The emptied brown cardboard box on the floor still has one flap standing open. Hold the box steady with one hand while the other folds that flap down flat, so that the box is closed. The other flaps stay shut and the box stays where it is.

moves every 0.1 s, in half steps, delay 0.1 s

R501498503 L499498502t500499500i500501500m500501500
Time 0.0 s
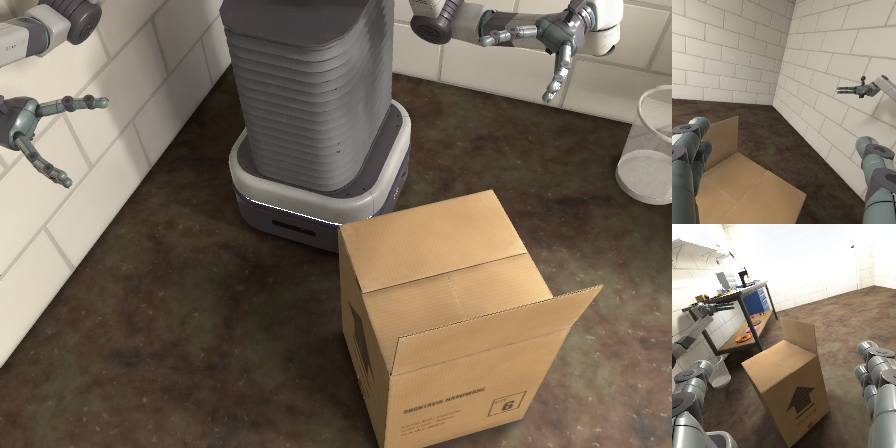C552 R388679434596513476473523406126t500425646i512574647m488574647e349690541 L572678476426507433433481572126t500575645i512426647m488426647e547713567

R513508506502502501500t500502501i500499501m500499501 L500500487504498502500t500498501i500502501m500502501
R530524512508506502500t500509503i500493502m500493502 L500504462510492502500t500491503i500507502m500507502
R551544518514508502500t500505500i500495500m500495500 L499510436518488504500t500496500i500504500m500504500
R567556523517510501500 L497514417523484507500t500493502i500505502m500505502
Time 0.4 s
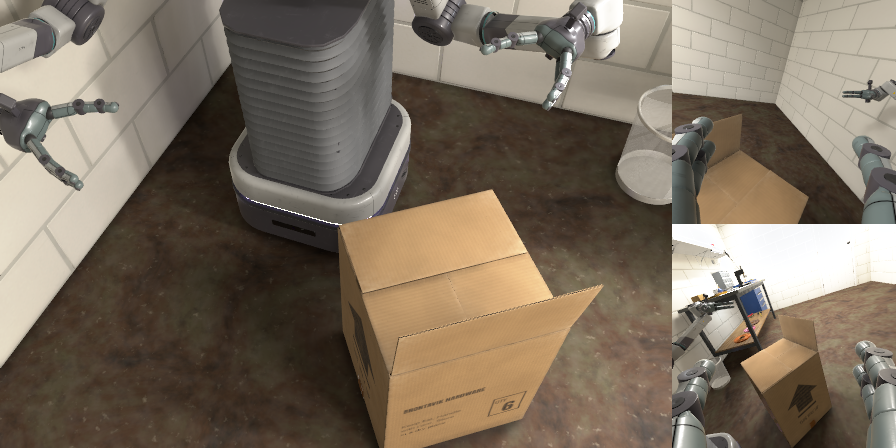C552 R392683435595515474470527408124t500430647i512570648m488570648e350692544 L571679469429510430430476568124t500570647i512430648m488430648e548713566

R572562525519512502500t500500498i500499498m500499498 L499516409526480506500t500502498i500499499m500499499
R574566526519512502500t500502499i500497499m500497499 L499516404526480506500t500499499i500502499m500502499
R573564523518512504500i500496500m500496500 L498516406526480506500i500501498m500501498e531500457
R575566524518512504500t500504500i500496500m500496500 L497516403526480506500t500497499i500502499m500502499
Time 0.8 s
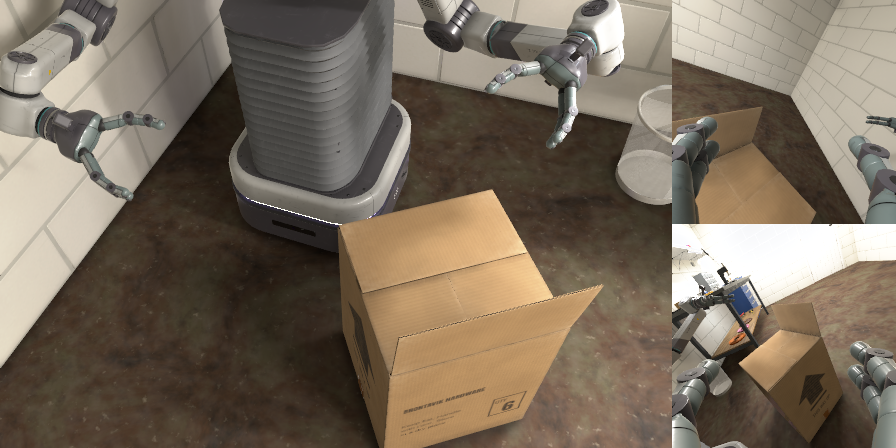C552 R408698440592521468462539416117t500432646i512566647m488566647e353700553 L571684448438521425424461552119t500568646i512433647m488433647e555713560

R575564524519512502500t500504500i500495500m500495500 L499516404526480506500t500497499i500504499m500504499
R577566525521512503500 L499516404526480506500t500497500i500505500m500505500
R573564523519512502500t500503500i500496500m500496500 L498516406526480506500t500497500i500505500m500505500e539488441
R575566524519512502500i500496500m500496500 L497516403526480506500t500497500i500505500m500505500e539484432
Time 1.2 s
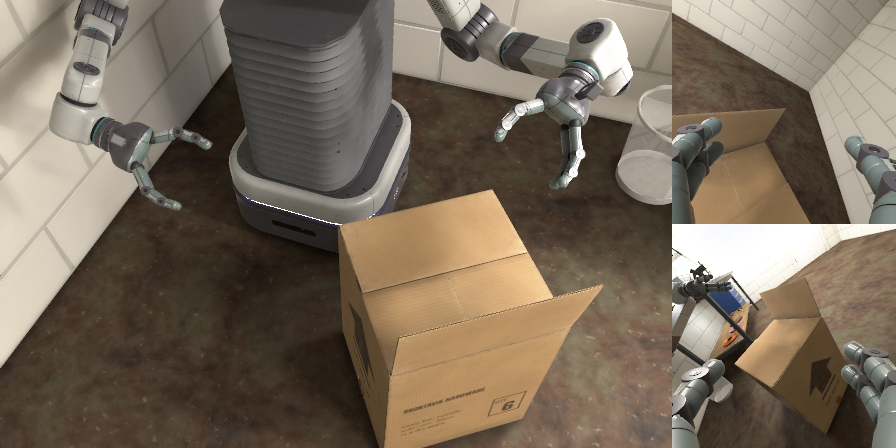C552 R425713445589529464454550427107t500437646i512561647m488561647e357706560 L571689427447534422420449532110t500565646i512437647m488437647e563712549

R574564522518512504500t500503500 L496516405526480506500t500497500e538480429
R576564522520514505500t500503500 L497516403526480506500t500497500
R576566522521514503500t500501500 L497518403526480506500t500497500
R576564522519512502500t500505501i500494501m500494501 L497518403526480506500t500496501i500505501m500505501
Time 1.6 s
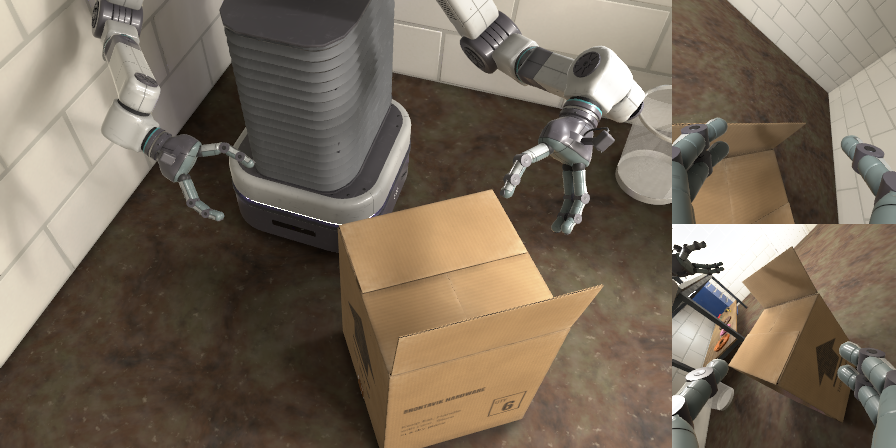C552 R442729449584536460446559440100t500440646i512558647m488558647e363711565 L571694405456547424420441509103t500561646i512441646m488441646e572707533

R574566522518512504500t500501500i500499500m500499500 L499520404526478506500t500499500i500501500m500501500e520464410
R577566521520512505500t500504500i500497500m500497500 L497520403526480506500t500497500i500503500m500503500e512462404
R577564521520512505500t500500499i500502499m500502499 L496522405526480506500t500501500i500498500m500498500e507456401
R576564518518512504500 L498524406526480506500t500501500i500498500m500498500e499454400
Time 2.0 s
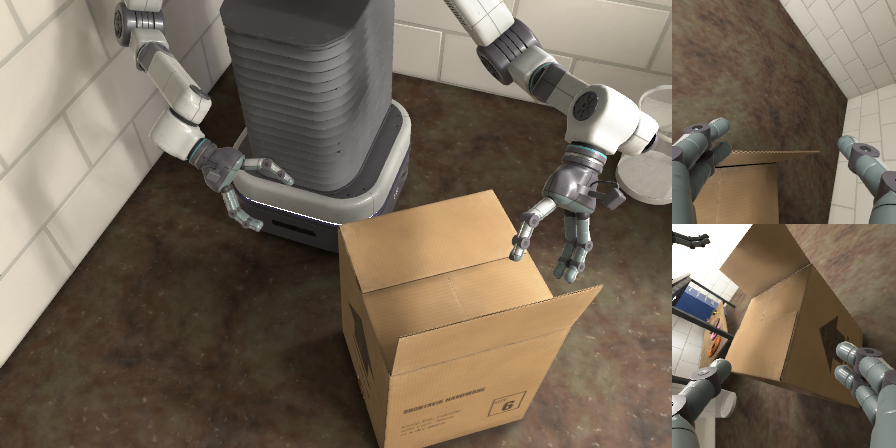C552 R459744453580545459440566454094t500443646i512555647m488555647e374716567 L570699383464560429423437486097t500558646i512444647m488444647e577699514

R576564516519514502500 L496524405526480506500e487450397
R576568516521514503500t500499500 L496528405526480506500e473446392
R571560509518512504500 L495530416524482505500e464446399
R562552505514510502500 L495532431521484503500e460450412
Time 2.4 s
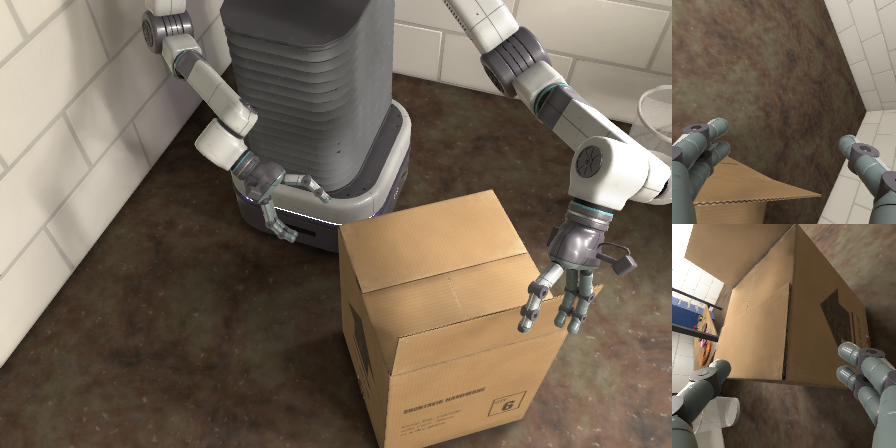C552 R476760456575553459435570471097t500442646i512557646m488557646e390720568 L570707362470573438430439462100t500559646i512442647m488442647e574688492

R550540502512508503500 L494530453516486503500
R538528498510506502500 L493528477513490502500
R525516499506504501500 L495522491508494502500
hold
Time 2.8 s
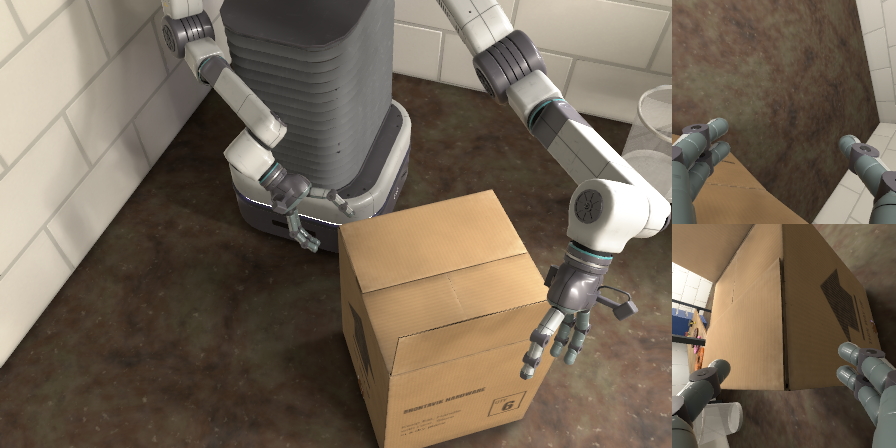C552 R486768456572557460433571480098t500442646i512557646m488557646e402720565 L569715353474579445435443449100t500559646i512442647m488442647e568680479

hold
R500496500
hold
hold
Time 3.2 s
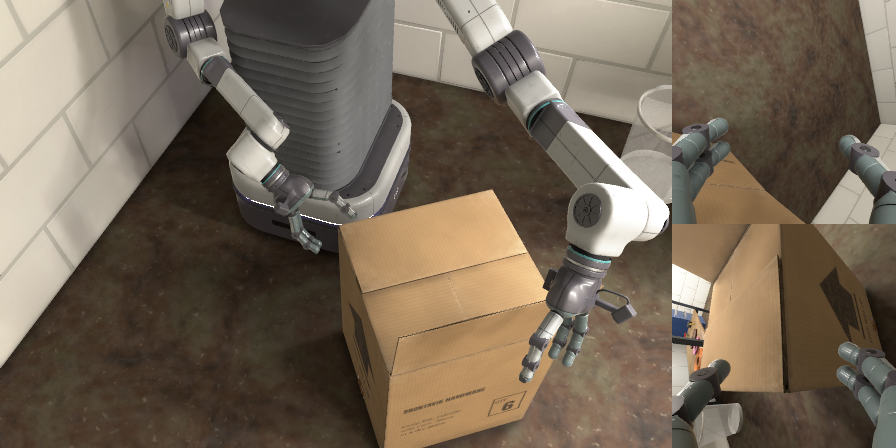C552 R487769456572557460432571481098t500442646i512557646m488557646e403720565 L569715353474579445436443449100t500559646i512442647m488442647e567680478

hold
L498494504
R496494503 L497492505
L497492505
R499494502
hold
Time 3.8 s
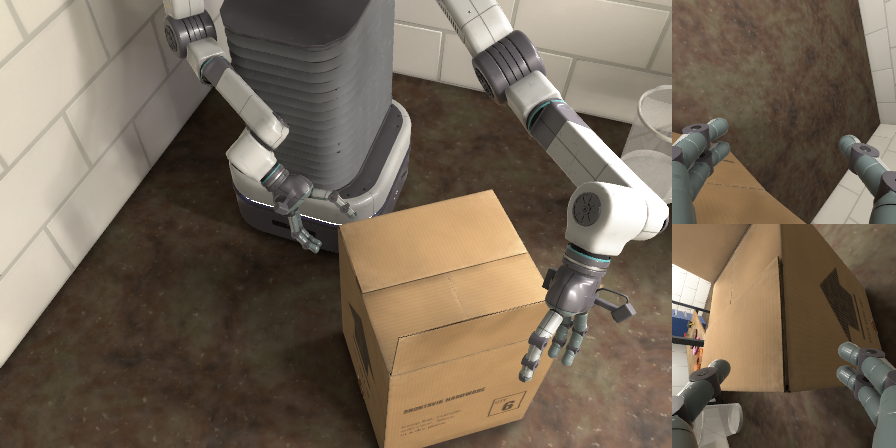C552 R486769456572557460432571481098t500442646i512557646m488557646e403720565 L569715353474579445436443449100t500559646i512442647m488442647e567680478

hold
R511508496t500502500i500498500m500498500 L499504506504496500500
R522520491500502500500t500504500i500497500m500497500 L498512510508494502500
R529526485t500508501i500494501m500494501 L495522511512492503500
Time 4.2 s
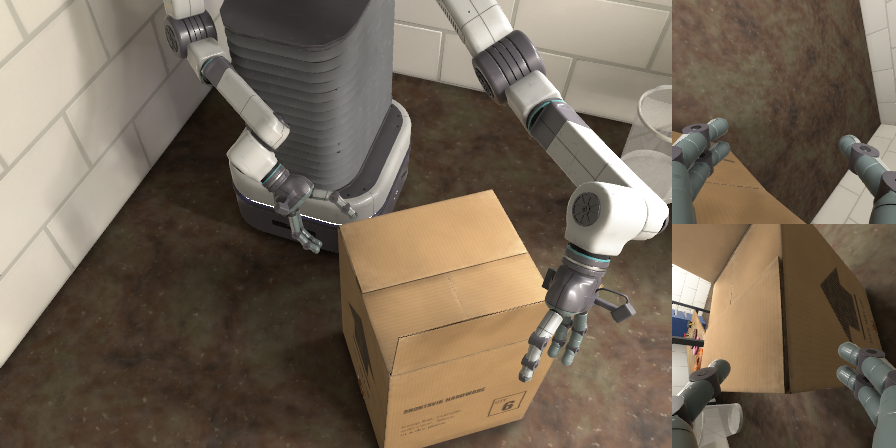C552 R487769455572557460432571481097t500442646i512556646m488556646e404720564 L569716354475580446436444447100t500559646i512442647m488442647e567680478

R532526484t500504500i500495500m500495500 L493528514514490502500
R529522485i500495500m500495500 L494528517514488502500
R526518488t500500499i500495500m500495500 L493526519516488503500
R519512493t500501500i500496500m500496500 L492526521516490503500
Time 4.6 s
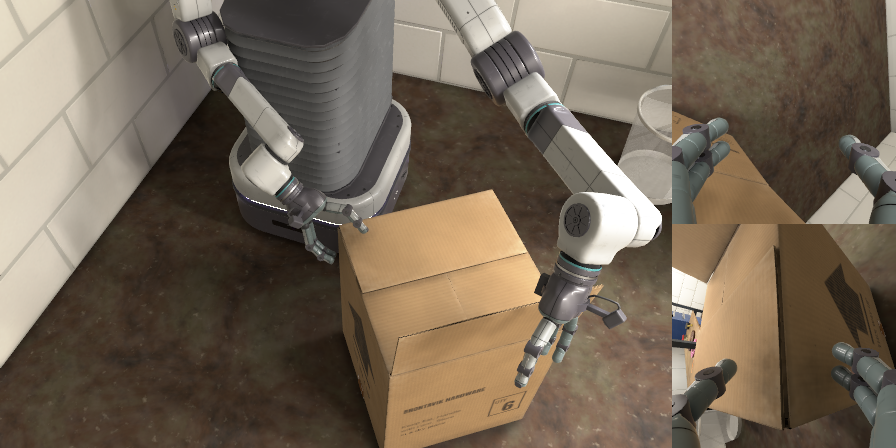C552 R494776451571557460432571482086t500448646i512551646m488551646e411718559 L568723356477585452442448437100t500559646i512442647m488442647e567680478

R513508495t500505500i500494500m500494500 L492526521514490504500
R505502498t500510500i500490500m500490500 L494522522512490503500
Rt500511500i500488500m500500501 L495516520513490502500
Rt500509500i500488500m500501500 L494510517510492502500
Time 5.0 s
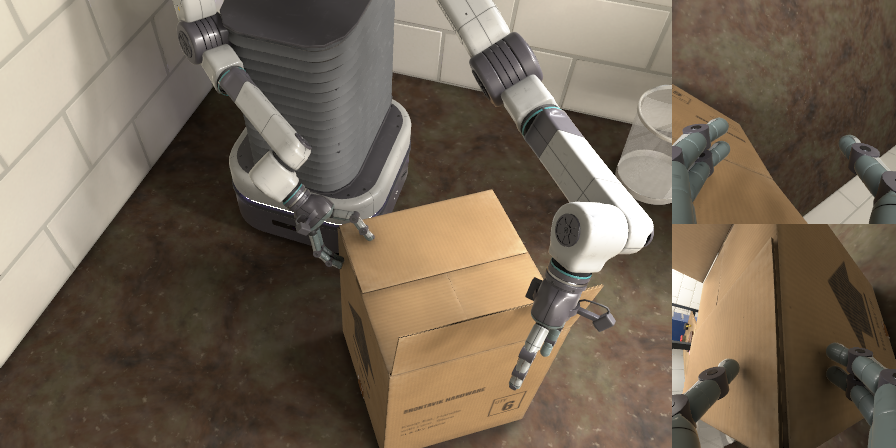C552 R497778450571558460432571482076t500452646i512544646m488546646e413717556 L566729360478589460449454427100t500559646i512442647m488442647e566680478

Rt500495500i500488500 L494506513505496503500
Rt500497500i500500499m500497500 L498502508504498502500
Rt500501500i500501500m500493500 L500498504
Ri500501500m500495500
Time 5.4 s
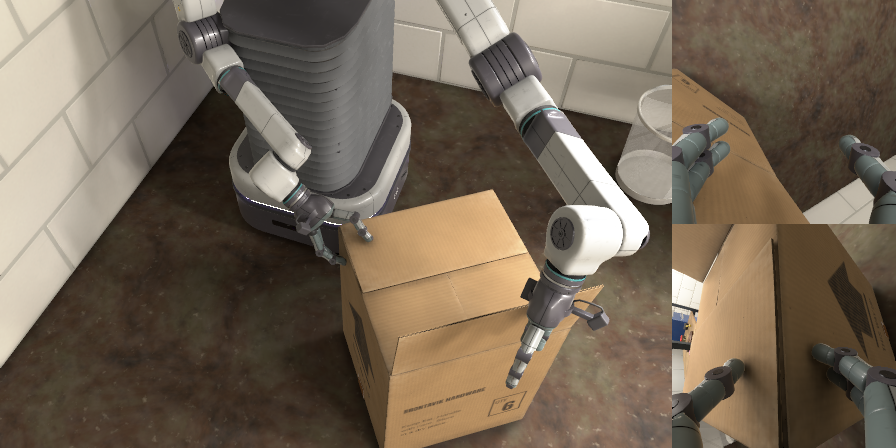C552 R497778450571558460432571482069t500454646i512533647m488547646e414717556 L566732363478591464452458423100t500559646i512442647m488442647e566681478

Rt500506500i500497500m500493500
Rm500493500 L497494507
Ri500497500m500492500 L489490532e507524523
Rt500505500i500497500 L482486562498502499500e523544555
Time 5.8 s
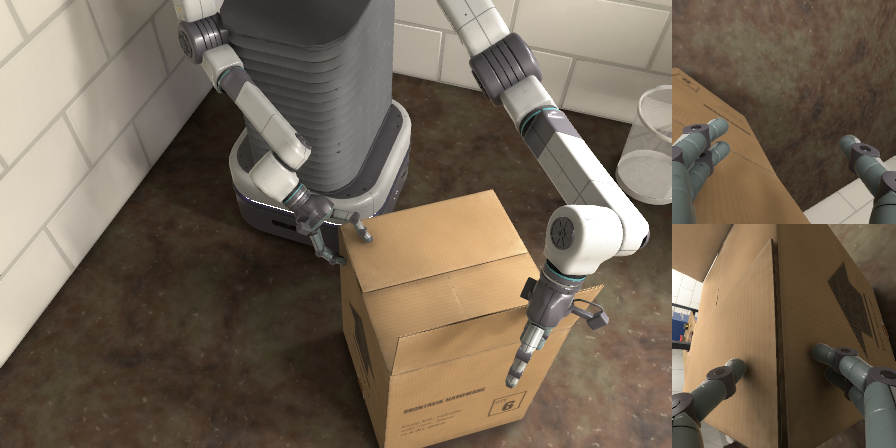C552 R497778450571558460432571482065t500457646i512533646m488545647e414717556 L565732364478591464453458423100t500559646i512442647m488442647e566681478

Rm500492500 L476488584495502502500e534554582
Rt500505499 L473492595490500506500e537556599
Rt500505499 L471506599487500509500e528556610
L473516594484502510500e511550607
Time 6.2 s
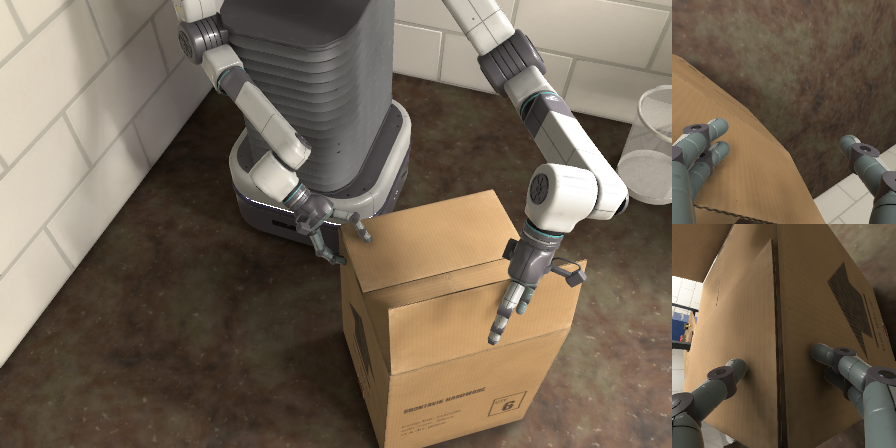C552 R497778450571557460432571482064t500457646i512532647m488544647e413718556 L560730382476588459453453425100t500559646i512442647m488442647e574692496

Ri500497499m500491499 L477528586483502512500e497548605
L479536577483500512500e487544598
L482544567483500512500e478540589
L483548559484500510500e469536580
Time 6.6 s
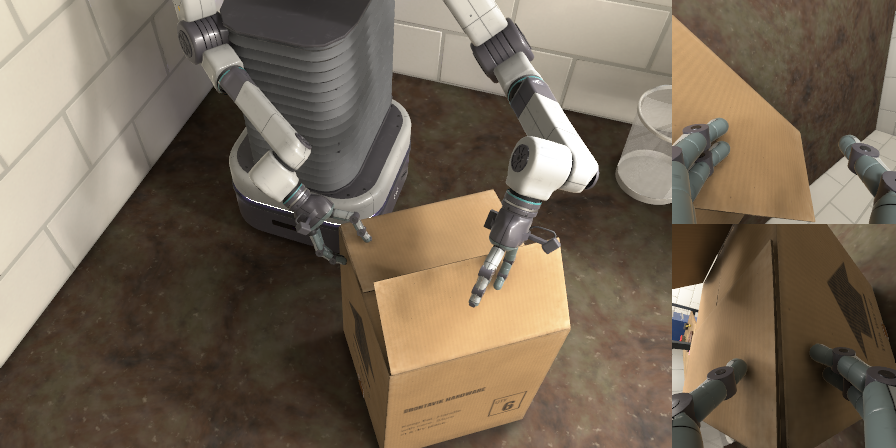C552 R497778450571558460432571482062t500458645i512531646m488543646e413717556 L555737399469580448457440433100t500559646i512442647m488442647e575703520

Rt500506500i500498500 L487556551484500510500e463532569
L489560546484500510500e459530563
L493560534487500509500e458524547
L494548522488500507500e465518528
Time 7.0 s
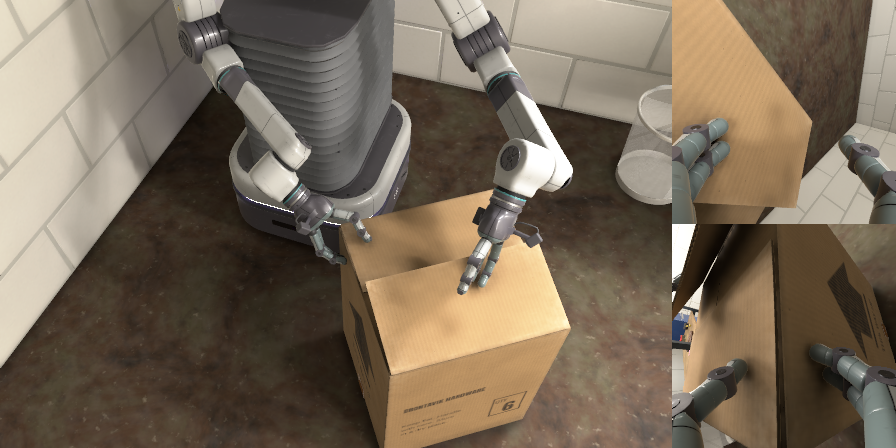C552 R497778450571558460432571481062t500458645i512531646m488543646e413717556 L553750410463571440462429440100t500559646i512442647m488442647e567710538

L496538514490500506500
L498530510493500506500
L498516504
L499508502
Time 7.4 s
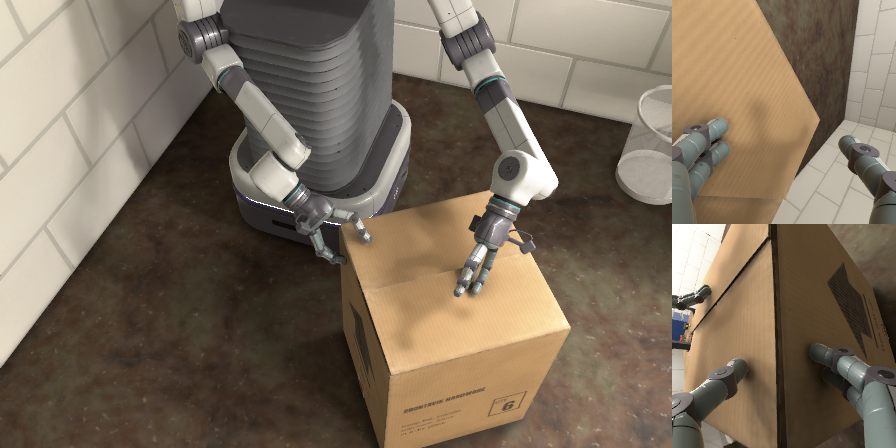C552 R497778450571558460432571481061t500458645i512531646m488543646e413717556 L552759412459565435466424445100t500559646i512442647m488442647e561713543

hold
hold
R499496502t500504500m500494500 L502482505t500502500i500497500m500497500
R496494505t500501500i500499500m500498500 L504462511t500502499i500496499m500496499
R487486509t500499500i500501500m500501500 L506444516t500505500i500494500m500494500
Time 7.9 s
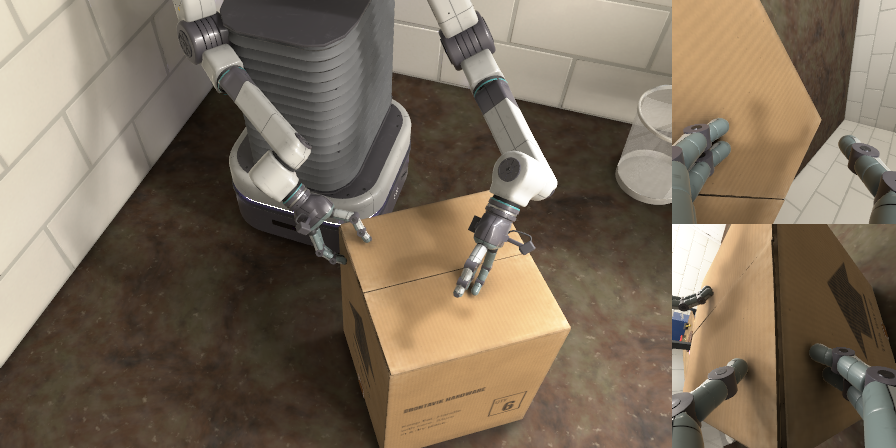C552 R497778450571558460432571481061t500458646i512531646m488543646e413717556 L552758413460565435466424445101t500560646i512442647m488442647e561713543

R475476515t500498500i500502500m500502500 L505434522t500502500i500497500m500497500e514490518
R460462523t500495500i500507500m500505500e460512530 L504428524t500506500i500495500m500495500e513490519
R451452534t500491500i500517500m500509500 L501430525t500501500i500499500m500499500e516488517
R444442538t500488500i500520500m500512500 L503430526t500506500i500495500m500495500e518486517
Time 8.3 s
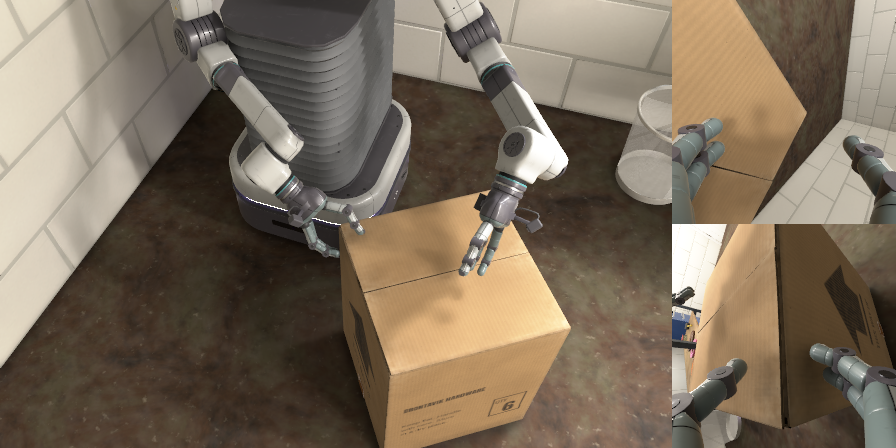C552 R492773453571558460432571482064t500457646i512532646m488544646e408719561 L554745417460565435466424445110t500564646i512437647m488437647e565711548

R450438536t500492500i500516500m500508500 L502432528t500501500i500499500m500499500e516488517
R454438536m500503500 L501438527t500506500i500494500m500494500
R456440537m500499500 L499446526t500501500i500498500m500498500
R466448530 L497454521t500507500i500493500m500493500
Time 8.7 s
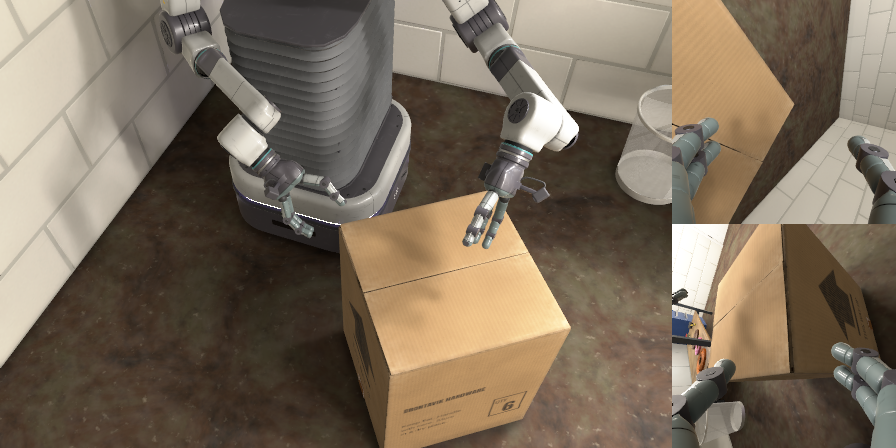C552 R481761461571558459432571482089t500447646i512551646m488554646e398722572 L554731422460565435466424445119t500568646i512433647m488433647e568708553

R476462522 L498468514
R488480512 L499482506
R496492505
hold
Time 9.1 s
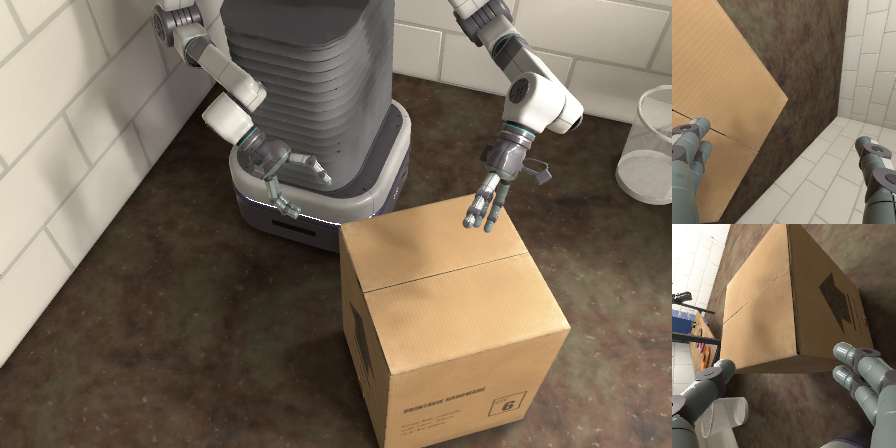C552 R475753466571558460432571482089t500447646i512552646m488553646e394722577 L554724425460565435466424445126t500575646i512426646m488426646e570706555

hold
hold
hold
hold
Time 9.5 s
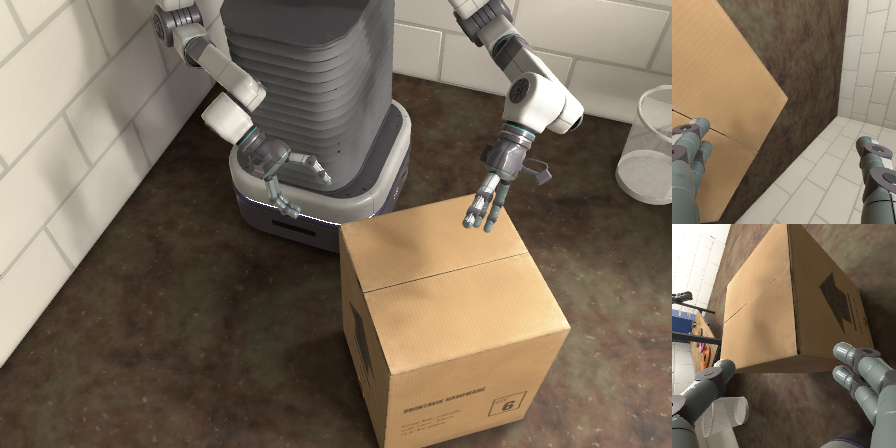C552 R475752466571557460432571482089t500447646i512552646m488553646e394722577 L554724425460565435466424445126t500575646i512426647m488426647e570706555

hold
hold
hold
hold
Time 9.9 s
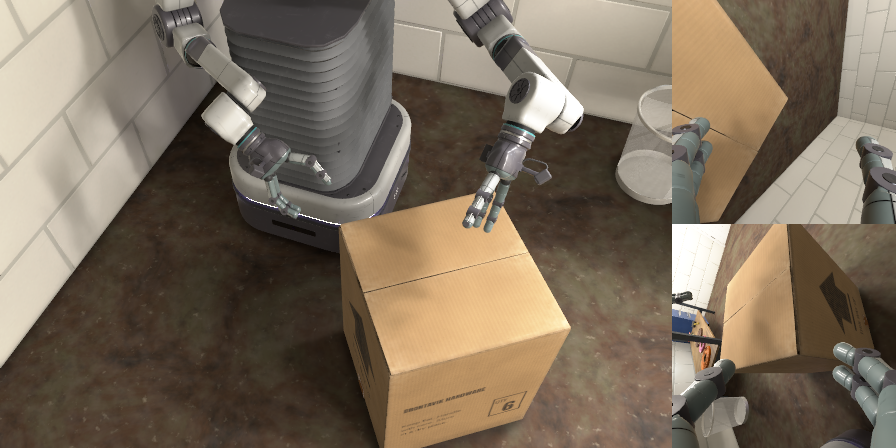C552 R475753466571557460432571482089t500447646i512552646m488553646e394722577 L554724425460565435466424445126t500575646i512426647m488426647e570706555

done
